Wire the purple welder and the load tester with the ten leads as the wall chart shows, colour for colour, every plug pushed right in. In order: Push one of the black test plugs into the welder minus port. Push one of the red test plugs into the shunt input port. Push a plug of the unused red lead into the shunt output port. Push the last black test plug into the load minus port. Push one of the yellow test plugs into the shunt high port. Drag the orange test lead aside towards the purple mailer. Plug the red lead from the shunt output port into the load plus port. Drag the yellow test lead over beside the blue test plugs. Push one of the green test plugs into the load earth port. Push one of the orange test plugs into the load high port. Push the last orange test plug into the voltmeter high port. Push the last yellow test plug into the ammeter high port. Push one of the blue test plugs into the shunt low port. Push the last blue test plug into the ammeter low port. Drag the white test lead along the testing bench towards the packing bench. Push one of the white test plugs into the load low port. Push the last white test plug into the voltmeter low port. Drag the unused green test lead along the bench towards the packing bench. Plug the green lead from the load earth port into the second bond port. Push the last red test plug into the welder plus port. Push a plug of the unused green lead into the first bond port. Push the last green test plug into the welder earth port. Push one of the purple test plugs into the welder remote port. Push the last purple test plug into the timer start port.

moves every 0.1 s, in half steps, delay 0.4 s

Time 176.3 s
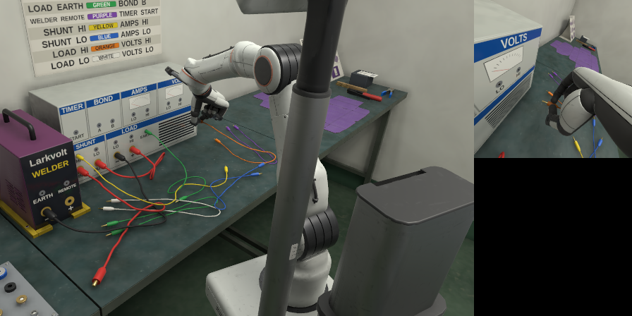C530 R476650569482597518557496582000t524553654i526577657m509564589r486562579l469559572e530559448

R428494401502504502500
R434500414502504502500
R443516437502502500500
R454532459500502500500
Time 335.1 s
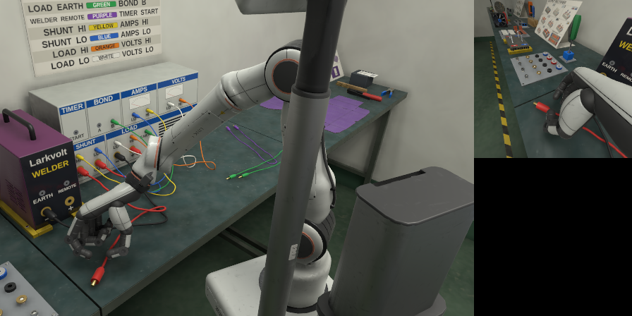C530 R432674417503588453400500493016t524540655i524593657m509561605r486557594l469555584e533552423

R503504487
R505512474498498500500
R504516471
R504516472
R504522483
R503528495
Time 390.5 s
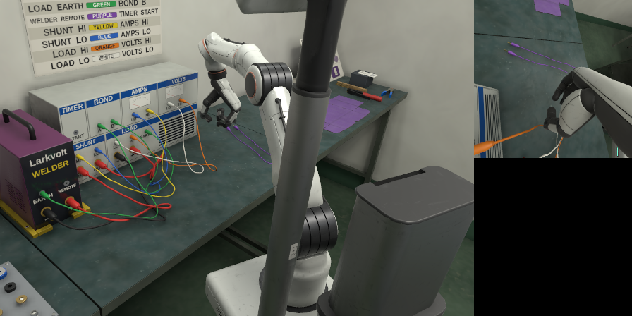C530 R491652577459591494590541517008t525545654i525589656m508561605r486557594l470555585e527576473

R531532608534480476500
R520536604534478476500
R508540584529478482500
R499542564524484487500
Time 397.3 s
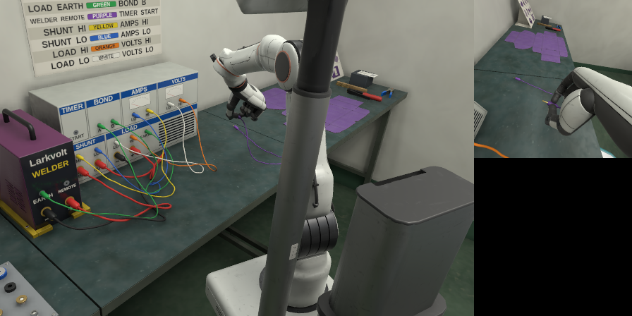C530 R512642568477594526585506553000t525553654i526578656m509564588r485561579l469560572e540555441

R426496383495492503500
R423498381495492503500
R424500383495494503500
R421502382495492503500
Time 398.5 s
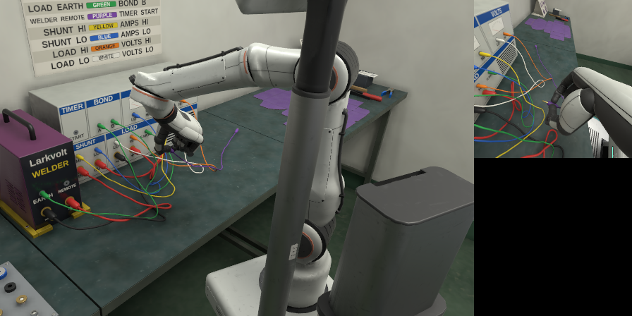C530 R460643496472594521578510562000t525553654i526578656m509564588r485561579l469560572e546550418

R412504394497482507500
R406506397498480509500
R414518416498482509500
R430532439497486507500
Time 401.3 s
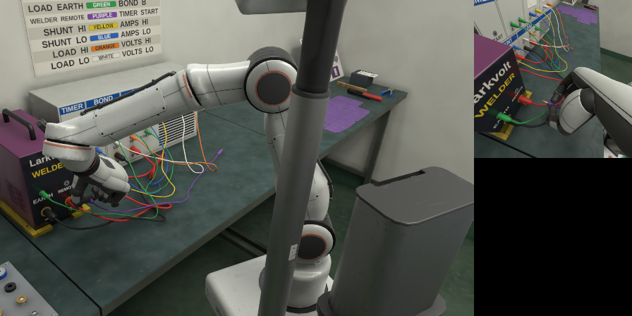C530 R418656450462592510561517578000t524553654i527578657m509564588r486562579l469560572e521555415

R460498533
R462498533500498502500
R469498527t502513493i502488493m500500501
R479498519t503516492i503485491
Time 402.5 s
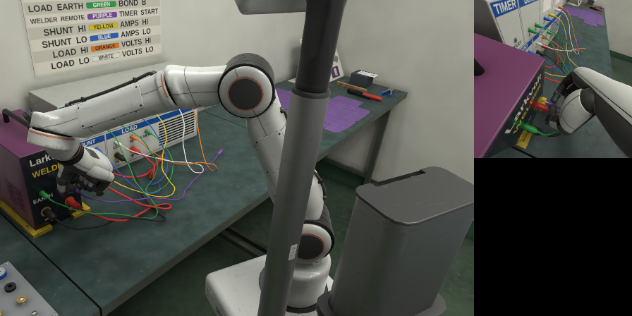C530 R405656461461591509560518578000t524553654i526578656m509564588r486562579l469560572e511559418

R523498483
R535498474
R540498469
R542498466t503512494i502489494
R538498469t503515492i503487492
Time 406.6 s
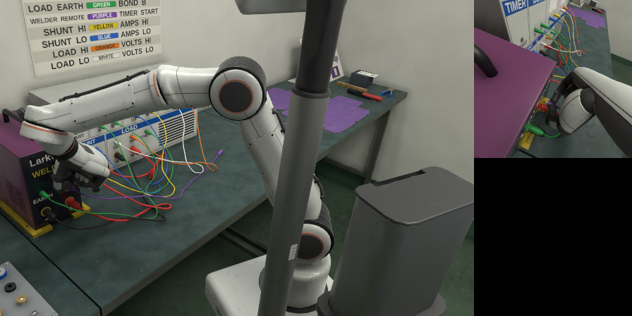C530 R402656463464593506559517579000t525553654i526578657m509564589r486562579l469560572e507561420

R495500505t503512494i502489494
R495498505503500503500t503515492i502487492
R493498508503502503500t504517491i503485491
R493498506500506502500t504519489i504482489
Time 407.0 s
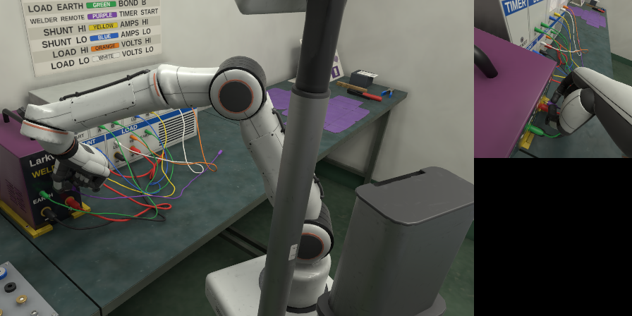C530 R402656463464593506559518579000t524553654i526578657m509564589r486562579l469560572e507561420

R493498506500508502500t504522488i504480488
R491498508500508500500t505524486i505478486
R490498510500508500500
R488498511500508500500
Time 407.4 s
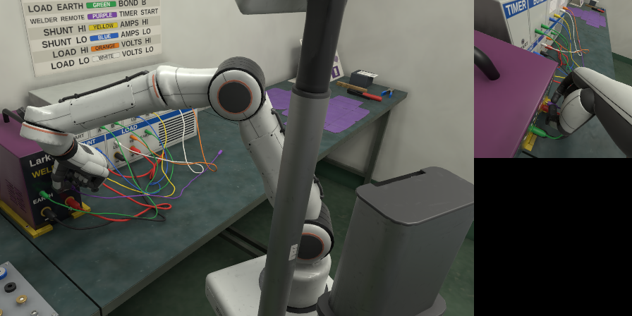C530 R401656464463592508560518578000t524553654i526578657m509564589r486562579l469560572e506562420

R486498513500506500500
R488500513498506498500
R490500510500506500500t505523487i505477485
hold
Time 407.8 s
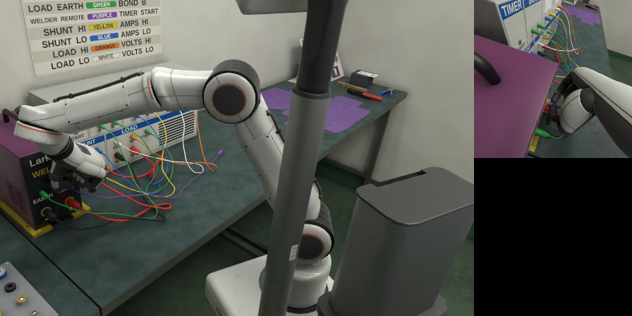C530 R400656464463592510565518574000t523553654i526578657m509564589r486562579l469560572e504563420

R492500510500500500500
hold
Rt506522488i505478486
R494500510500496500500t502511495i502489494
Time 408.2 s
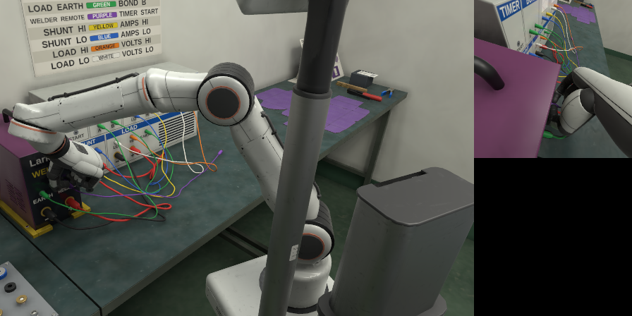C530 R399656465464593512568518571000t522553654i526578657m509564589r486562579l469560572e501565420

R495500507500490502500t500499500i500499500
R499500506502486502500i500501500
R502502502502486502500t501498500i500502500
R504502499500488502500t501498500i500503500
R506500499t500496500i499504500
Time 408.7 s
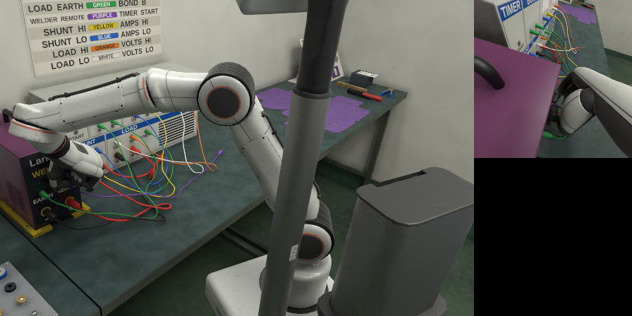C530 R399656465464593511566518573000t522553654i526578657m509564589r486562579l469560572e502565420

R513486495500498500500t501491501i499509500m500498507r500499502l500499502
R526464488t502491501i499507500m500497510r500497509l501497507
R540456487500502500500t502496501m500497511r500498506l501498505
R554468493498506498500t502501500m499500509r500497509l501498508
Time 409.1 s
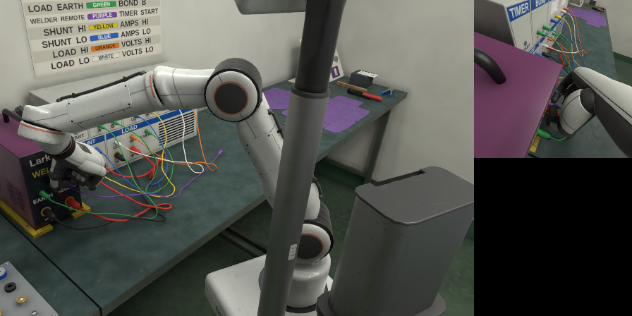C530 R399656465461592508559518579000t522551654i526581657m509564589r486562579l469560572e505562420

R567486516494516493500t501503500r500498507l501499506
R578498547494526489500m500501503l501499506
R587508569491534486500m500501502r500500503
R593510580486540485500r500500502
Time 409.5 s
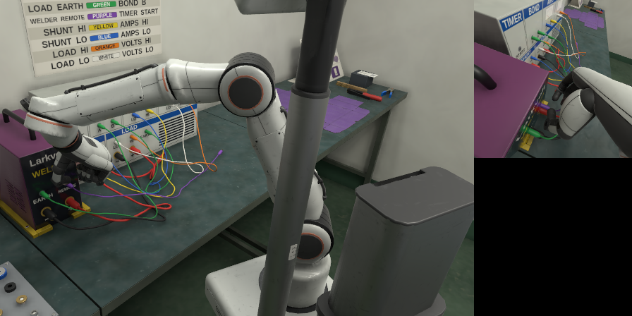C530 R405650463462592508560518578010t524543655i525588657m509561600r486559586l469557577e511559419

R595510582484544485500
R597510579484544485500m500500501
R599510581482546483500
R599510579483546485500
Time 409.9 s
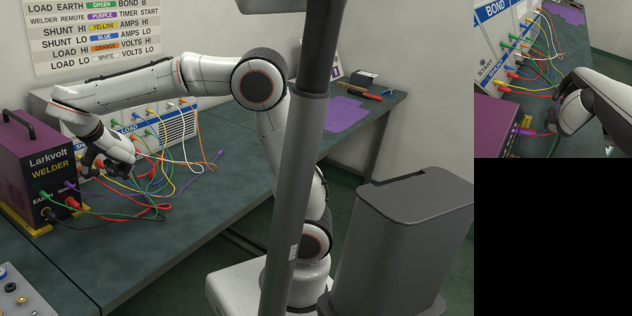C530 R423650474470595510576517563009t525545655i525589657m509562604r486557593l470556584e517557422

R599510579481546488500
R596508577479548490500
R595508580478546492500
R595508582478544494500
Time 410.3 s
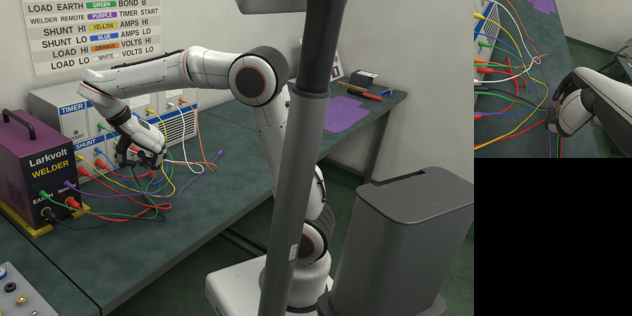C530 R444652490482598504593515533008t525545655i525589657m509562605r486557594l470556584e517558429

R596510586481544496500
R597512588481544498500
R595514588485540499500
R597518590490536500500
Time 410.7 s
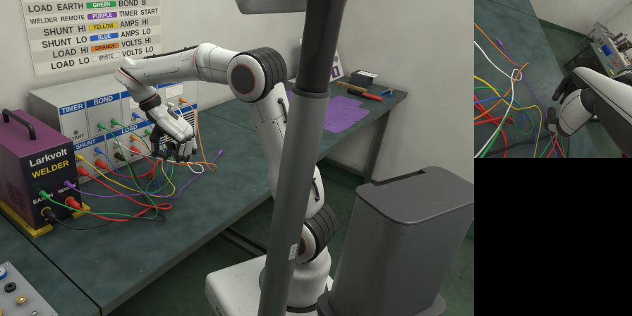C530 R464654507488599493599512497008t525545655i525589657m509562605r486557594l470556584e517561441

R595522590497530497500
R594526592505524493500
R576530594517514484500
R552530599531502473500
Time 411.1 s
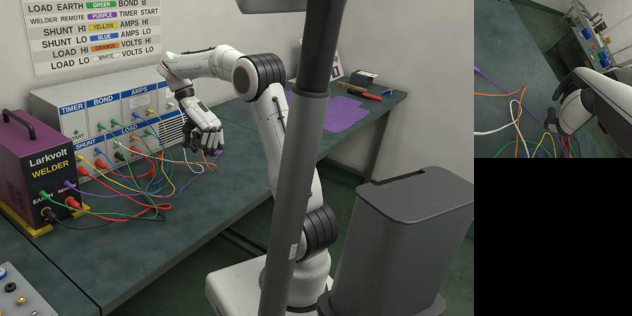C530 R484657525485598484593509465008t525545655i525589657m509562605r486557594l470556584e519567458

R514526591542490468500
R481520582547480471500
R460520570544478478500
R456526554535482484500
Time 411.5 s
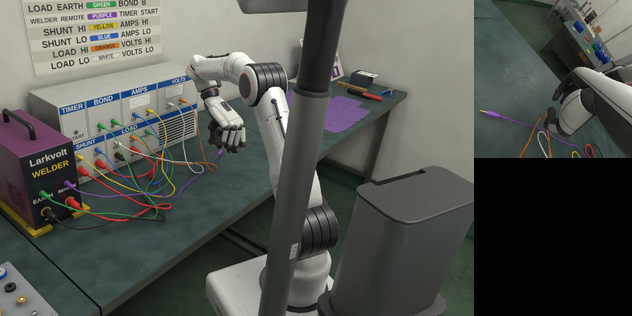C530 R503663546490599492587505451008t525545655i525589657m509562605r486557594l470556584e523576471

R469534537525486491500
R484534520514492497500
R493522508
R496508499
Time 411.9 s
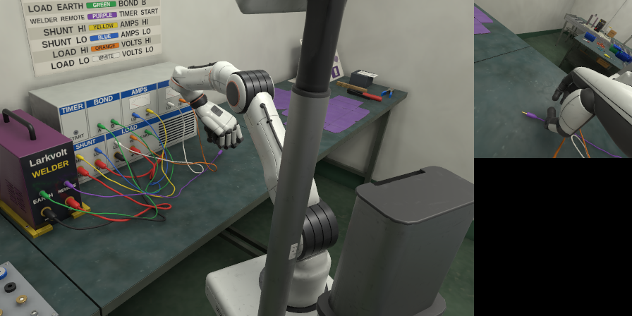C530 R500669565508597521593500463008t525545655i525589657m509562605r486557594l470556584e515581474

hold
R500496498
hold
hold
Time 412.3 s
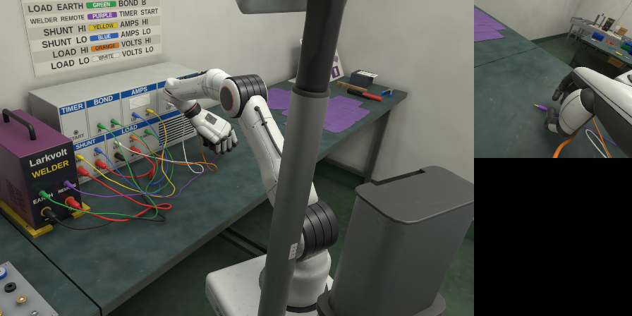C530 R497675570510595529594500467008t525545655i525589657m509562605r486557594l470556584e512585475

hold
R504510507
R506520519
R505524523
R505522522
R504520511
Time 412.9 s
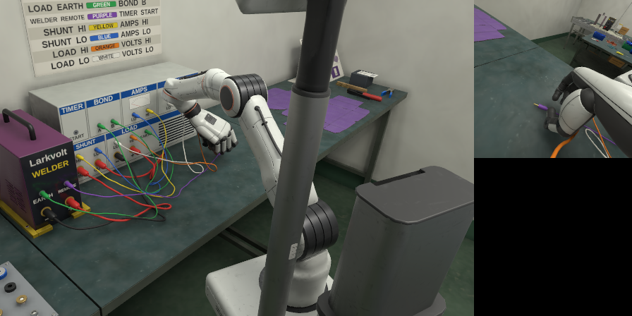C530 R497675570510595529595500467008t525545655i525589657m509562605r486557594l470556584e512585474

R505520503
R502514500
R502510498
hold
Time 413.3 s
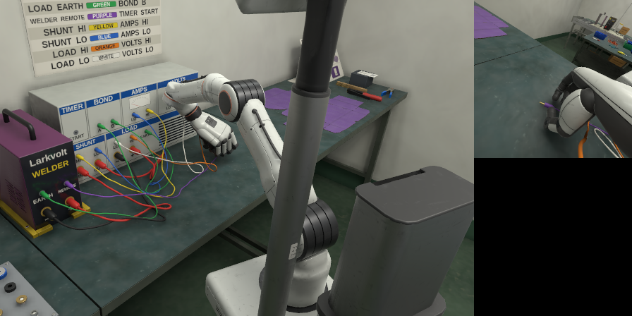C530 R498680574510595529594500467008t525545655i525589657m509562605r486557594l470556584e511590478

hold
Rt499502500i500497500
Rt500504500i501495500
hold
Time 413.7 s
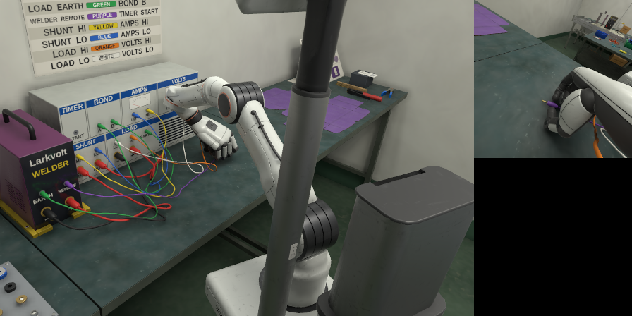C530 R498683575510595530595500467008t525545655i525589657m509562605r486557594l470556584e511591479

Rt500504500i501495500
Ri500495500
Rt499502500i500495500
Rt499503500i500495500
Rt500503500i499500500
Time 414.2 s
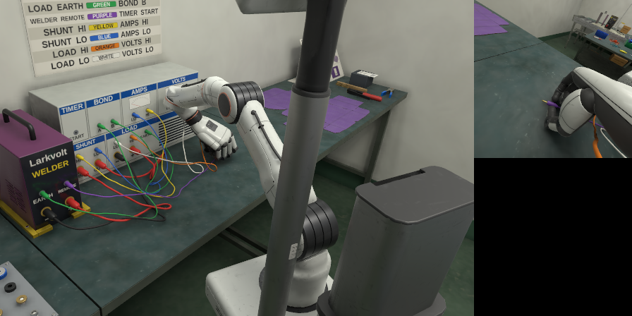C530 R498683575510595530595500467003t525548655i526585657m509562605r486557594l470556584e511591479

Rt501507497i502492496m500500498r500500498l500500499
Rt502516491i503484490m500500495r500500496l501500496
Rt503523487i505477485r500500496
Rt503520489i505480488m500500495r500500496l501501496
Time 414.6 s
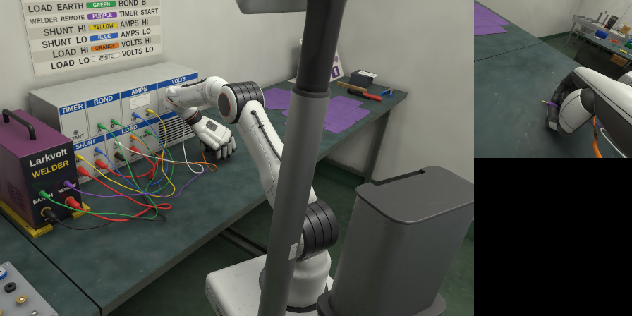C530 R498683575510595530595500467000t525551655i526580657m509562605r486557594l470556584e511591479

Rt502518491i504483490m500500496r500500496l501501496
Rt501513494i502487494m500500496r500500496
Rt501510496i502490496m500500496r500501496l500501497
R504496499i502490495m500500496r500501496l500501497
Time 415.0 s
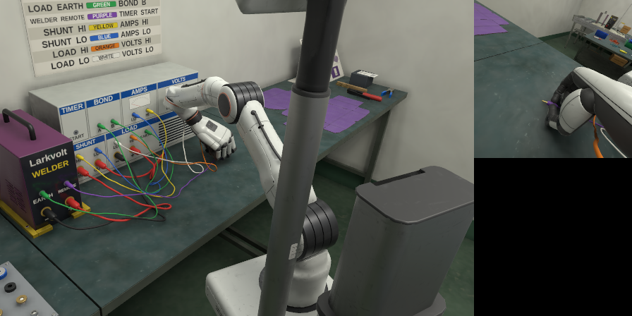C530 R498684575510595529595500467000t525553654i526578655m509562601r486557590l470556581e511591479

R519486494500498500500t501513494i502488493m500500496r500501496l500501497
R540472487500492500500m500500496r499501496l500501497
R564466474502486500500t501511494i502489494m500501496l500501497
R581472458502482500500t502514492i503486492r499502498l500501498
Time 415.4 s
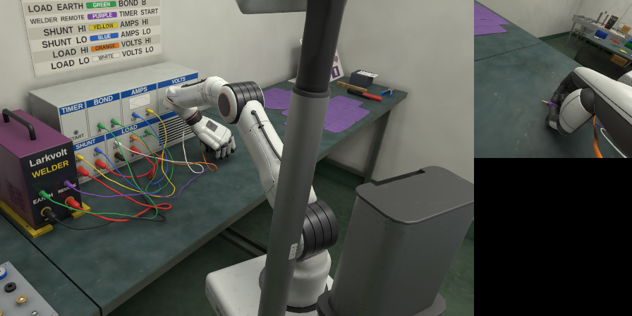C530 R498683575510595529595500467000t525553654i526578656m509562596r486557586l470557577e511591479

R587478440502480502500t502517491i503484491m500502498
R581480429501480504500t503520489i504481488r500502499
R566480418501478504500t503522487i503479486r500502499
R554476411498474502500t503524486i500478485
